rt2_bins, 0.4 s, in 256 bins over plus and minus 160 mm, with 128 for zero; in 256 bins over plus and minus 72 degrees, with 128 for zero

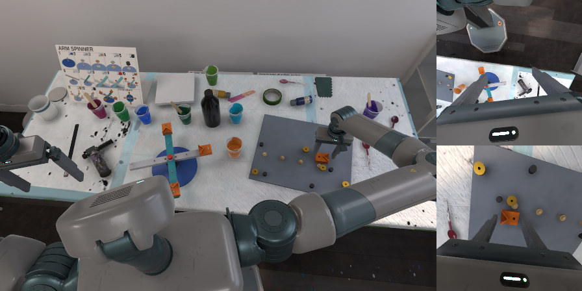R 428 -617 54, 0 0 -100, 35 93 0, 67. L 302 275 485, 0 0 -100, 0 100 0, 128. Base. Camera -55 -139 1098, 51 -3 -86, -18 -98 -7

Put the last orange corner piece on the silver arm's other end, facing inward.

0 128 128 115 128 128 128 121 128 128 128 128 128 128 0 128 128 128
